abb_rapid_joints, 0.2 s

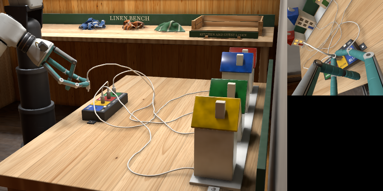R joints -12 86 -67 134 -58 -47 -63, 322 -240 121, 75 24 -61, -60 -13 -79, 36, tips 0 53 154, 11 1 196, -10 1 195. Torso joints 530. Base. Camera 772 -1352 446, -22 93 -30, 97 22 -3
MoveAbsJ [-12.0,85.5,-67.1,134.0,-58.2,-46.7,-63.2], vmax, fine, tool0;
g_MoveTo 36.4;
Set_thumb [0.0,53.1,154.5];
Set_index [10.8,1.5,196.0];
Set_middle [-9.7,1.3,195.3];
Set_torso [530.0];
Set_base [0.0,0.0,0.0];

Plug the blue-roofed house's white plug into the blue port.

MoveAbsJ [-12.9,82.1,-68.1,129.3,-61.6,-48.5,-65.1], vmax, fine, tool0;
g_MoveTo 21.6;
Set_thumb [0.0,53.0,154.9];
Set_index [-6.4,-1.8,190.0];
Set_middle [7.1,-1.4,189.3];
